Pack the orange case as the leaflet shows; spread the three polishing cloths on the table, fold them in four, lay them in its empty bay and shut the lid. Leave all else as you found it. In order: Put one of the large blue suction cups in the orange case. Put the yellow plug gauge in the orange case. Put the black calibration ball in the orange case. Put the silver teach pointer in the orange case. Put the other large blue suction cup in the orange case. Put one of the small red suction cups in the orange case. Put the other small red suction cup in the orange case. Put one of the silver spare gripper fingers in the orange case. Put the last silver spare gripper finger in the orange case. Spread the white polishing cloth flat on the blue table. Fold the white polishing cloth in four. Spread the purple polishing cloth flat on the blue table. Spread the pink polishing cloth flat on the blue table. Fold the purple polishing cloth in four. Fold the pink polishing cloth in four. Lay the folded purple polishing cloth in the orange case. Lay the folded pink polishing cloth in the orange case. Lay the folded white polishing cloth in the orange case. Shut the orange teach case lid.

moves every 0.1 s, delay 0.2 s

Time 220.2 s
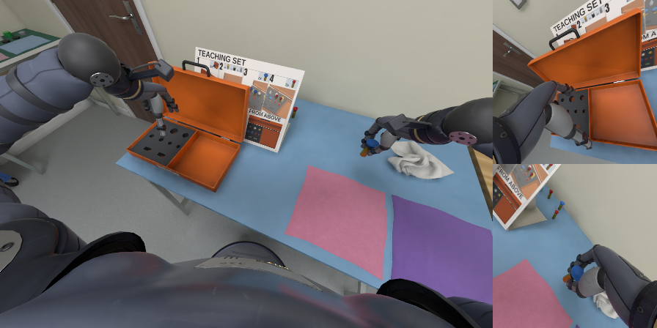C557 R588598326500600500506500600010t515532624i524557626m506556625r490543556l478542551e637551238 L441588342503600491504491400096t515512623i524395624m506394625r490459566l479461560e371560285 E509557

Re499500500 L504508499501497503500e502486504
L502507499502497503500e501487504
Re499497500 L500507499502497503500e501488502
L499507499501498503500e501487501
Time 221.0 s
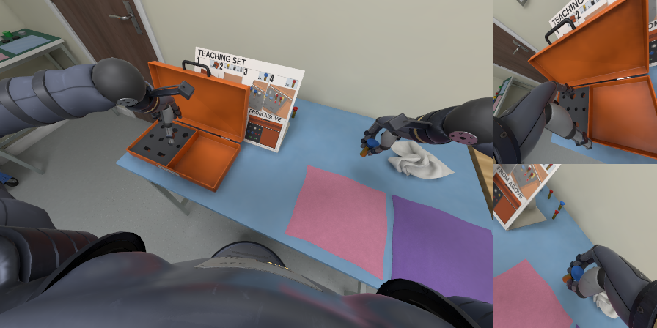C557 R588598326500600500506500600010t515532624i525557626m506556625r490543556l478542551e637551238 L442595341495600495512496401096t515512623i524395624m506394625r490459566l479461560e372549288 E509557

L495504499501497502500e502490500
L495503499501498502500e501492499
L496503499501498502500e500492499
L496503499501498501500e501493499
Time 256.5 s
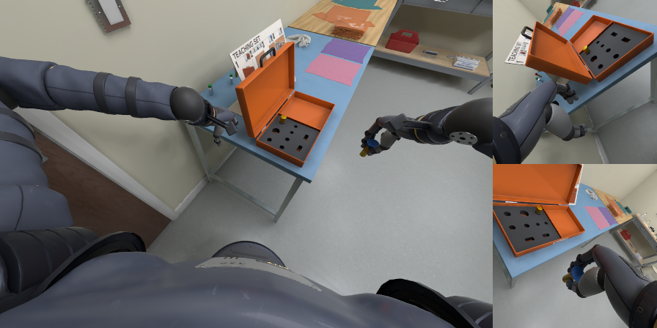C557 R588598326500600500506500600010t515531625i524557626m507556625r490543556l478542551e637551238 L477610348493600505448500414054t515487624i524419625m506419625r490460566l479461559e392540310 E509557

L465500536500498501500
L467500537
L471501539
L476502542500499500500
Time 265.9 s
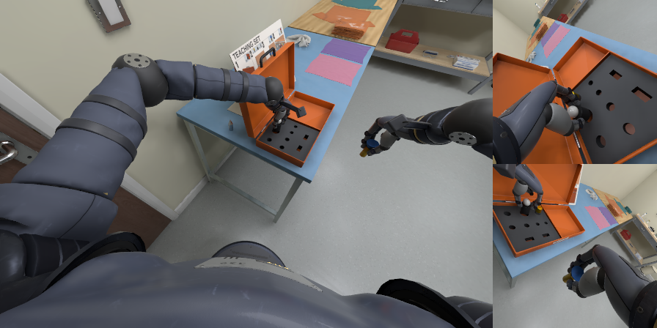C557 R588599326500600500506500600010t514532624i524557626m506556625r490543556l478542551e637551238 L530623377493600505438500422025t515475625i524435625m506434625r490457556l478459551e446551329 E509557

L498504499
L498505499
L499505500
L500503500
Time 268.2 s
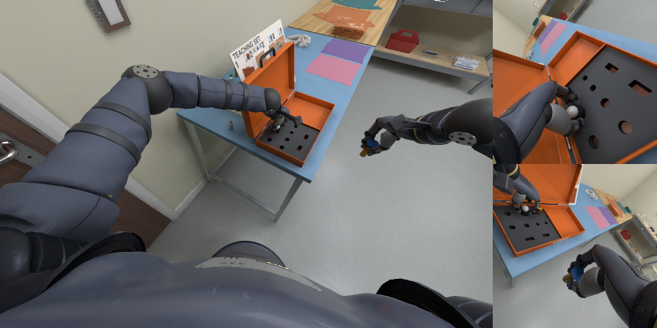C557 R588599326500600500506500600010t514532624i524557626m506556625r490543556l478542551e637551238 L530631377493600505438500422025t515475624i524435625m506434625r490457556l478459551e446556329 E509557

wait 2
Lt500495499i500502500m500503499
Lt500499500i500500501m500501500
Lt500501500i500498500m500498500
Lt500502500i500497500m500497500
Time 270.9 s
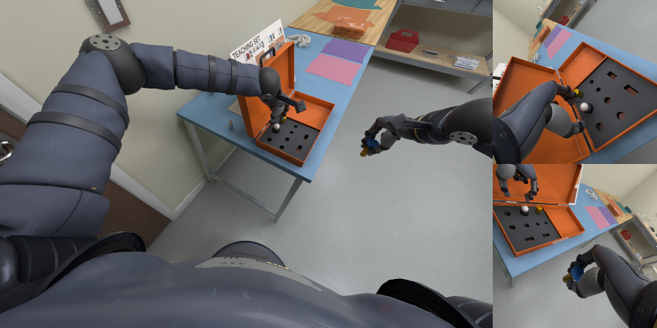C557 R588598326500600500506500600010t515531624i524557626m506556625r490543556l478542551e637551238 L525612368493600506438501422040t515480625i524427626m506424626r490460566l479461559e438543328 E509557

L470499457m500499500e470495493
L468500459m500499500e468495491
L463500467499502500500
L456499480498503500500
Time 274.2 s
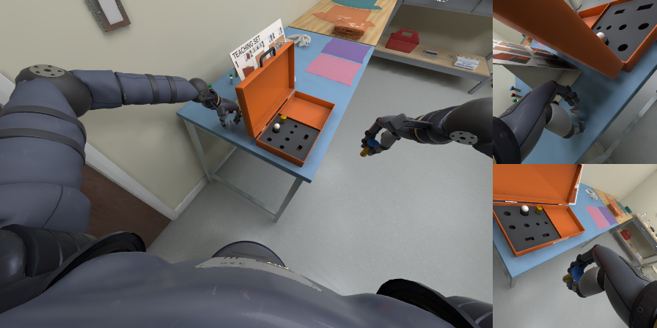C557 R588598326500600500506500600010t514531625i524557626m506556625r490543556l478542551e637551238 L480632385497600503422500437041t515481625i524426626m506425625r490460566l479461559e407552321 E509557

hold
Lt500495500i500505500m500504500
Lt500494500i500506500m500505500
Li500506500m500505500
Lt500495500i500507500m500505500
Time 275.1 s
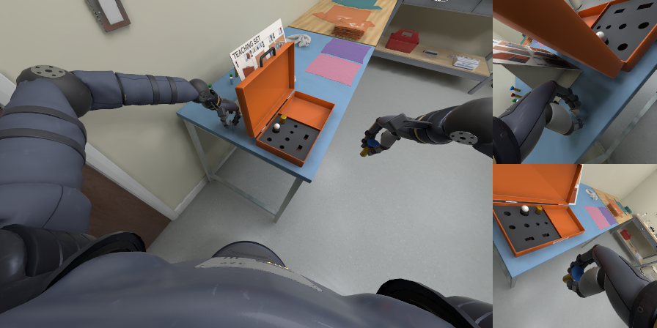C557 R588598326500600500506500600010t514531625i524557626m506556625r490543556l478542551e637551238 L480632385497600503422500437023t515472625i524436626m506433625r490460566l479461559e408552321 E509557

Lt500495500i500507500m500505500
Lt500500499i499502499m500505500
Lt500497499i499503499m500501500
Lt501492498i499505498m500502499
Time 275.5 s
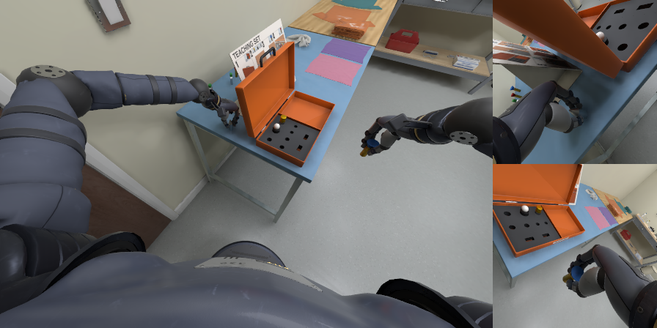C557 R588598326500600500506500600010t515531625i524557626m506556625r490543556l478542551e637551238 L480632385497600503422500437014t515469625i525442627m506439626r490460566l479461559e408552321 E509557

Lt501487497i499507498m500503498r500500497l500500498
Lt501486497i499508498m500504498l501500497
Lt501488497r500500497
Lm499505498r500500497l501499497
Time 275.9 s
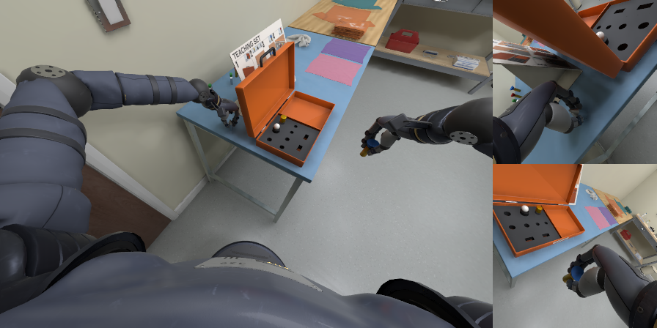C557 R588598326500600500506500600010t515532625i524557626m506556625r490543556l478542551e637551238 L480632385497600503422500437012t515468625i524443626m507439625r490460564l479461558e408552321 E509557

Lr500500497
hold
Lr500500497l500500498
hold
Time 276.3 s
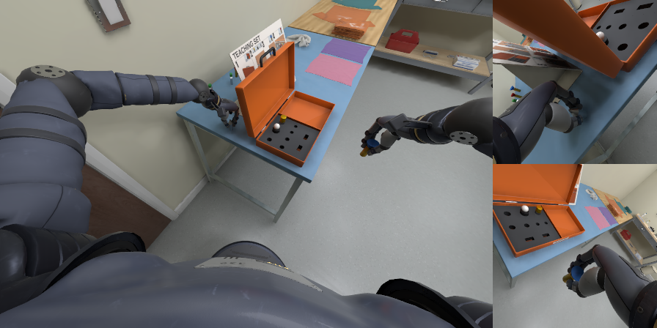C557 R588598326500600500506500600010t515532625i524557626m506556625r490543556l478542551e637551238 L480632385497600503422500437011t514468625i525444626m506439625r490460561l479460555e408552321 E509557

hold
L500493500t503488497r500499498l500499498
L499485500
L499474499
L497468495r499499499l500499499
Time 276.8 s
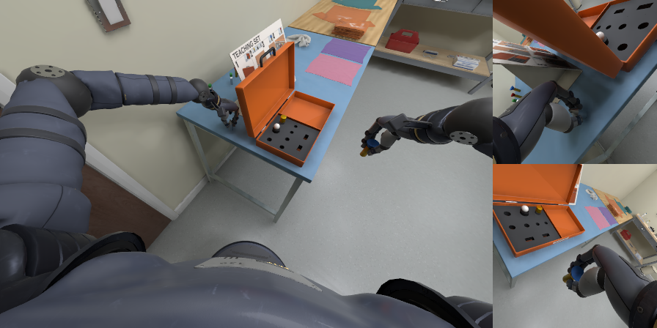C557 R588598326500600500506500600010t515532625i524557626m506556625r490543556l478542551e637551238 L480631385497600503422500437011t514468625i525444626m506439626r490460558l479460553e407552321 E509557

L488468483e479481487
L478473471e468481479
L472482462r500498499e464485474
L473489457e464490471
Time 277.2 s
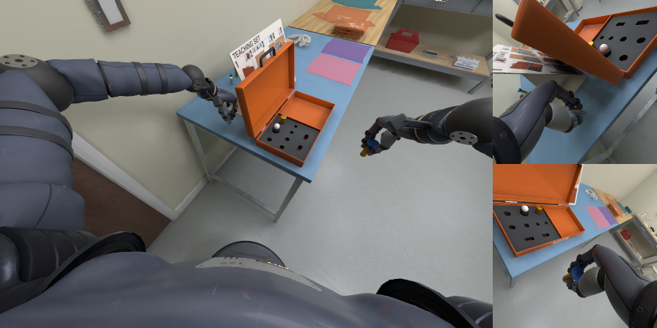C558 R588598326500600500506500600010t515532625i524557626m506556625r490543556l478542551e637551238 L478620382497600503422500437011t515467625i525444626m506439626r490458556l478458551e402546317 E509557

L483492453
L497492451
L514493453499500500500
L528495458
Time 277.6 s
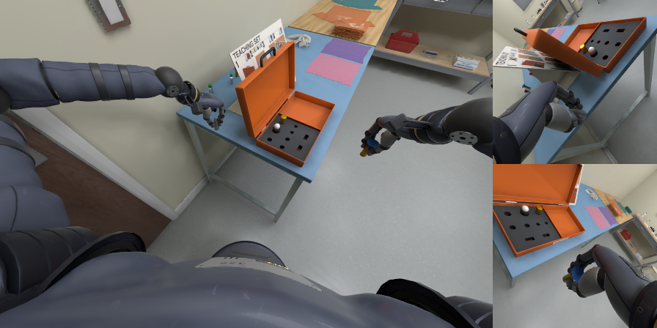C557 R588598326500600500506500600010t515532625i524557626m506556625r490543556l478542551e637551238 L468613365498600504422501437011t515467625i525444626m506439626r490457556l478458551e387541306 E509557

L538497466498500500500
L544499472t501489496e527493523
L548500479498500499500e534494527
L551501486e540498529
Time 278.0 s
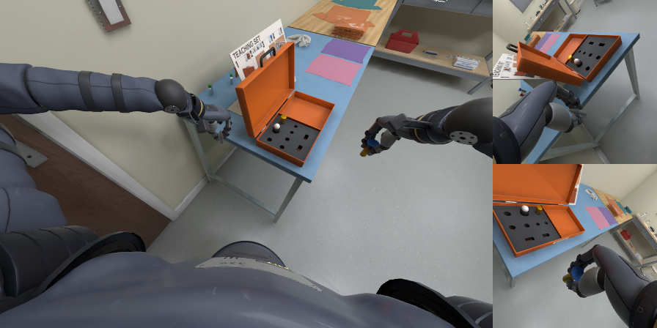C557 R588598326500600500506500600010t515532625i524557626m506556625r490543556l478542551e637551238 L478611348498600503423500437011t515467625i525444626m506439626r490457556l478458551e387540306 E509557

L551502494499500499500e545501528
L549502504499500499500e547502525
L543501520e541501519
L537501533e538502515
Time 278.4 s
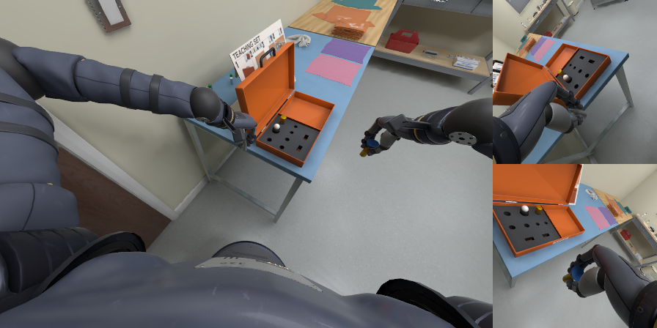C557 R588599326500600500506500600010t515532625i524557626m506556625r490543556l478542551e637551238 L499612341499600501423499437011t515467624i525444626m506439626r490457556l478458551e404539318 E509557

L531502541e535504512
L527504542t501490497i497507497m501506497e533506510
L520512534
L512520524
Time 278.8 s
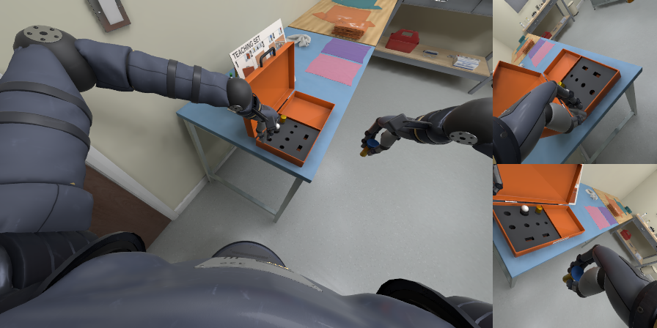C557 R588598326500600500506500600010t515532625i524557626m506556625r490543556l478542551e637551238 L516613353499600499423499437011t515467624i525444626m506439626r490457556l478458551e421540325 E509557

L504522513
L500518506
L499510502
L499503500
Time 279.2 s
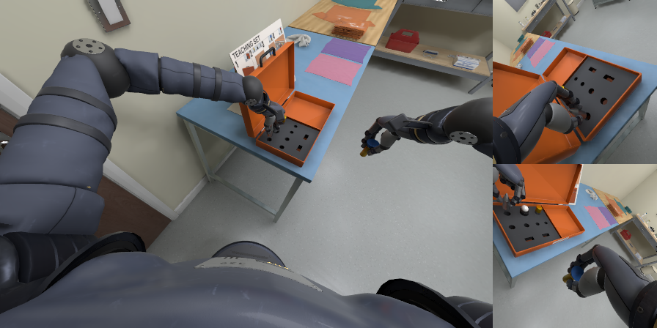C558 R588598326500600500506500600010t515532625i524557626m506556625r490543556l478542551e637551238 L522620364499600499422499437011t514468624i524444626m507439625r490457556l478458551e430545327 E509557

hold
hold
hold
L500501499503500499500
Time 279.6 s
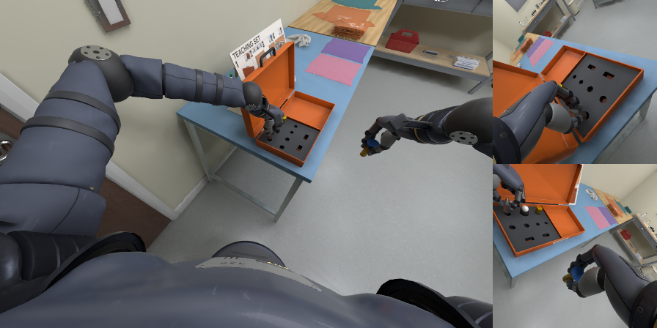C557 R588598326500600500506500600010t515532625i524557626m506556625r490543556l478542551e637551238 L522623364499600500423499437011t514468624i524444626m507439625r490457556l478458551e430547328 E509557

L500503498505500499500
L500504497504500499500
L500504499t503489497i499506498e500500500
L500504500
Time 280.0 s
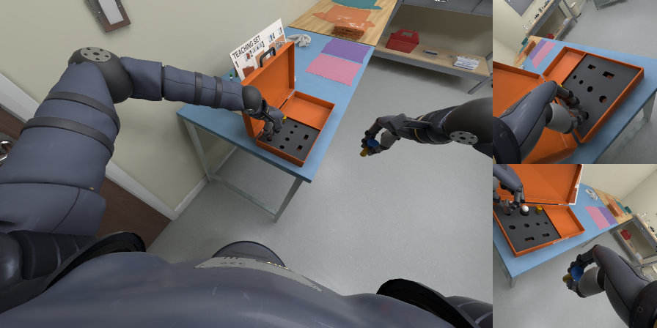C557 R588598326500600500506500600010t515532625i524557626m506556625r490543556l478542551e637551238 L522624364500600504423503437011t514468624i524444626m507439625r490457556l478458551e430548328 E509557

L500503500
hold
hold
hold
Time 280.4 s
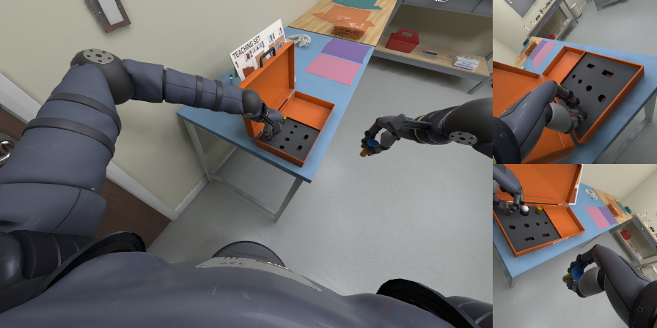C557 R588599326500600500506500600010t515532625i524557626m506556625r490543556l478542551e637551238 L522625364501600505423504437011t515468624i524444626m507439625r490457556l478458551e430548328 E509557

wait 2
L499500500
hold
L500502500
L500503500
L500504500
L500504500
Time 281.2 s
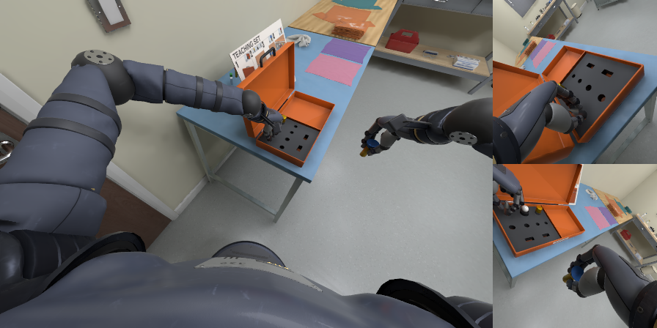C557 R588598326500600500506500600010t515532625i524557626m506556625r490543556l478542551e637551238 L522626364501600505423504437011t515468624i524444626m507439625r490457556l478458551e430549328 E509557

L500504500
L500504499
L500504499
L500504500
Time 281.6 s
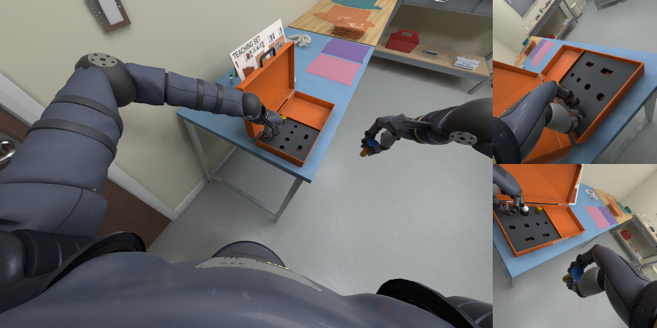C557 R588598326500600500506500600010t515532625i524557626m506556625r490543556l478542551e637551238 L522628364501600505423504437011t515468624i524444626m507439625r490457556l478458551e430550328 E509557

L500504500
L500504500
hold
hold
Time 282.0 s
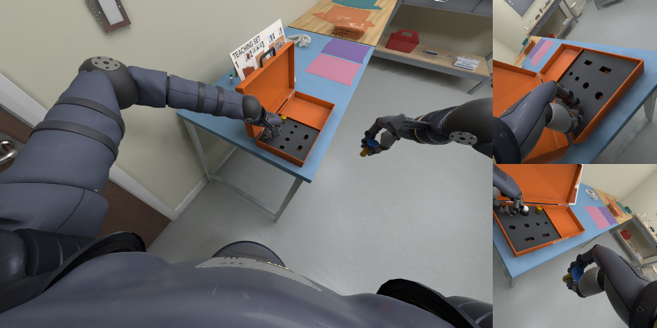C557 R588598326500600500506500600010t515532625i524557626m506556625r490543556l478542551e637551238 L522630364501600505423504437011t515468624i524444626m507439625r490457556l478458551e430552328 E509557

hold
L499500499t501494499i499503499m500503499
Lt500501500i500501500m500501500
Lt500501500i500498500m500498500
Lt500502500i500497500m500497500
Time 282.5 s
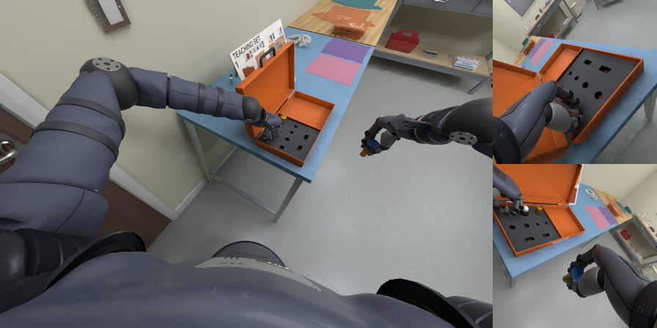C557 R588598326500600500506500600010t515532625i524557626m506556625r490543556l478542551e637551238 L522631364501600505423504437012t515469625i524444626m507439625r490457556l478458551e430552328 E509557

Lt500503500i500496500m500496500
Lt500506500i500490500m500494500r500501502l500501501
L500500500t500503500r500504503l501503503
Lm500498500r500501505l500502505
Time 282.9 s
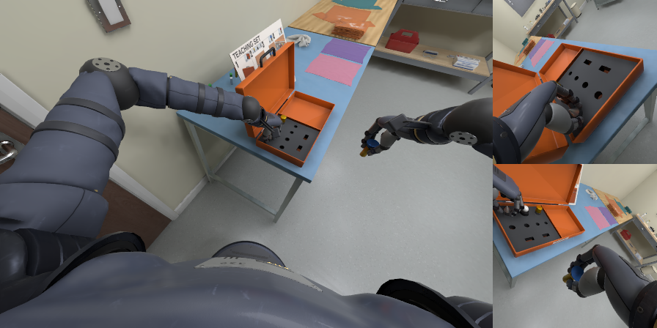C557 R588598326500600500506500600010t515532625i524557626m506556625r490543556l478542551e637551238 L522630364501600505423504437019t515472625i524440626m507435625r490457556l478458551e430552328 E509557

Lr500501503
Lr500499505l500500502
Ll501500502
Lr500499503
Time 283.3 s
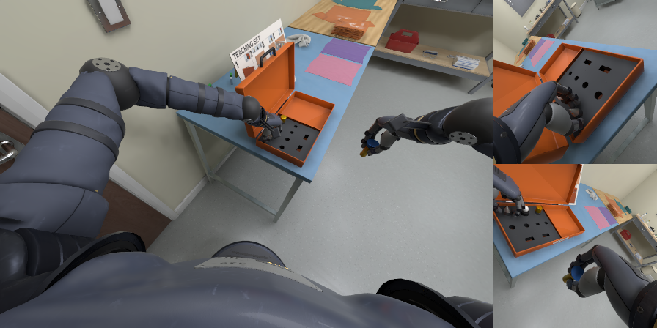C557 R588598326500600500506500600010t515532625i524557626m506556625r490543556l478542551e637551238 L522630364501600505423504437027t515474625i524432626m507432625r490459561l478461556e430552328 E509557

Lr500500502
Ll500500502
hold
Lr500501501l500500502
hold
L500496500r500501501
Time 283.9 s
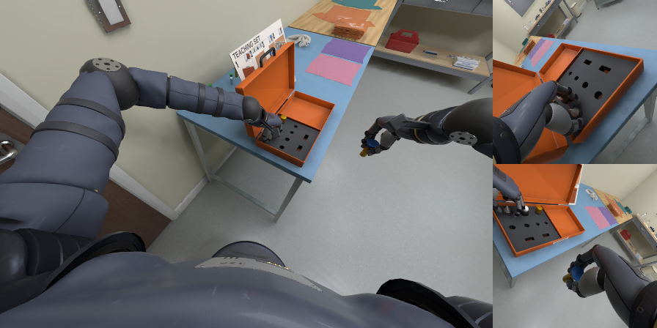C557 R588598326500600500506500600010t515532625i524557626m506556625r490543556l478542551e637551238 L522631364501600505423504437027t515474625i524432626m507432625r490459565l479461559e430552328 E509557

L500490500
L500480500
L499471500e496479498
L495465493t500501500i499499500m499499500e490474496
L488463482e480474493
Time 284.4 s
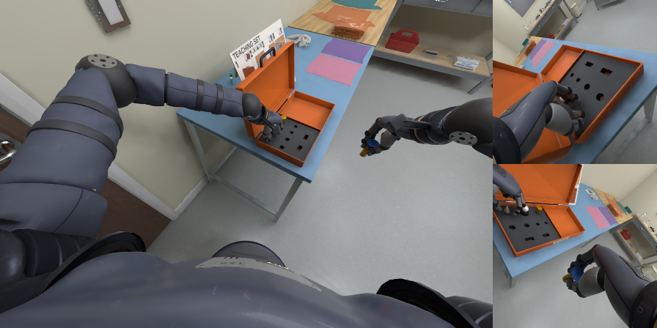C558 R588599326500600500506500600010t515532625i524557626m506556625r490543556l478542551e637551238 L522626364501600505423504437027t515474625i524432626m507432625r490460566l479461559e430550328 E509557

L480469471t500504500i500496500m500496500e473480491
L474479463e468485489
R496500501 L471486460t501505500i500495500m500495500e466489487
R492501504 L469488460e465492485
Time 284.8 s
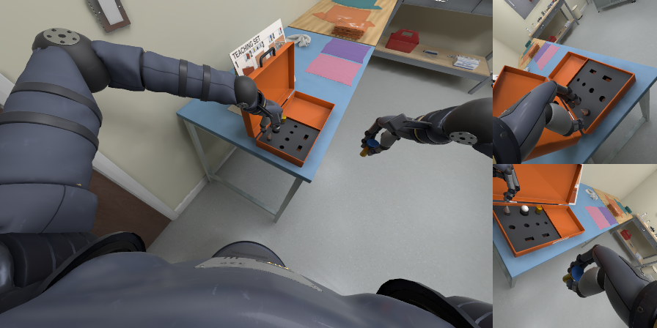C557 R588599326500600500506500600010t515532625i524557626m506556625r490543556l478542551e637551238 L517612357501600506423504437030t514476625i524431626m506431625r490460566l479461560e422540325 E509557

R484502508501499500500 L464489467499499501500t500504500i500496500m500497500e462493482
R476502511 L457488479499498501500m500498500e459493477
R468503515501498501500 L452488492499497501500t500502500m500498500e456494472
R461504518501497501500 L450488503499496501500e458496469
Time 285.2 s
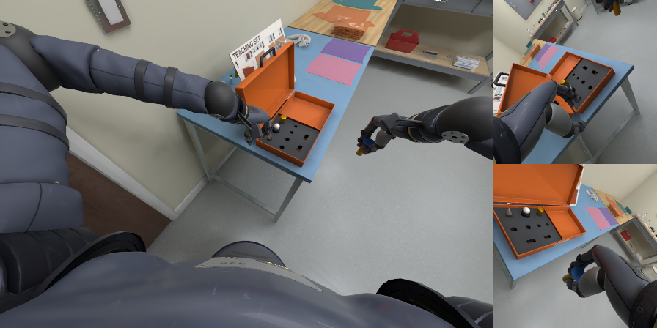C557 R584599328500600500506500600010t515532625i524557626m506556625r490543556l478542551e636550242 L504606341501600506423504436040t515480625i524426626m506426625r490460566l479461560e407536319 E509557

R458505520 L450488509499495501500t500501500m500499500
R457505521502498500500 L450488511499495502500
R457505521502497501500 L450489511499495502500t500501500i500499500m500499500
R457505520502497501500 L450488511499495502500
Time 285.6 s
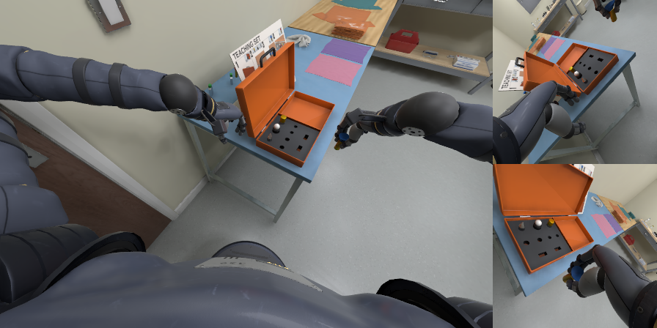C557 R569601335499600501502499600010t515532625i524557626m506556625r490543556l478542551e632549259 L484601341500600505427503432043t515482625i524424626m506424625r490460566l479461560e389535306 E509557

R458507521502498501500 L454489510499496501500t500501500m500499500
R460511522 L460490508499496501500e480507472
R463518523 L468492507500497501500e486505478
R466523523 L477494505500498501500
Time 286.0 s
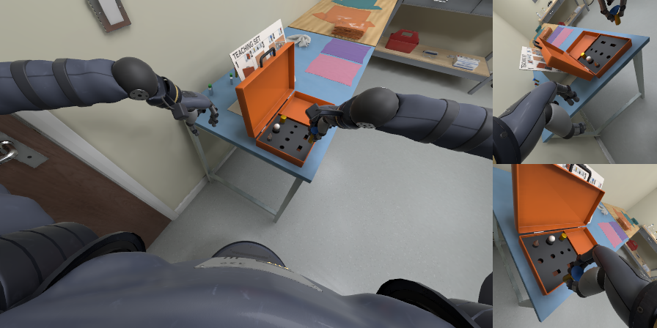C557 R550603344498600504499496600010t515532625i524557626m506556625r490543556l478542551e622550277 L463596345498600504432501427045t515483625i524423626m506423625r490460566l479461560e375539291 E509557

R474527519 L485497503
R484530512 L494498502500499501500
R493528505
R498522501e497510502
